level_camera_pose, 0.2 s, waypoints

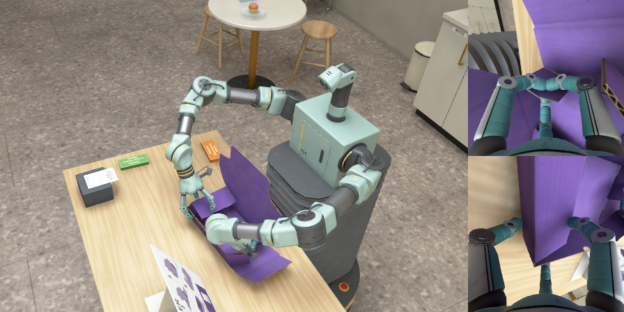R -75 1268 1115, 31 91 -27, 13 -32 -94, 78, tips 0 -51 147, 43 23 148, -37 20 149. L 131 1283 990, 56 73 38, -26 60 -76, 0, tips 0 6 131, 5 -2 132, -10 -7 132. Base. Camera 2127, 3 67 74, 100 -4 0
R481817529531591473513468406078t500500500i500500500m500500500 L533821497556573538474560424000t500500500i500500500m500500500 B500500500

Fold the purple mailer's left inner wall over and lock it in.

R481818529530592473513469406063t500499500i503507496m509497497 L533822497556574538474559424014t500484485i477512475m523516476
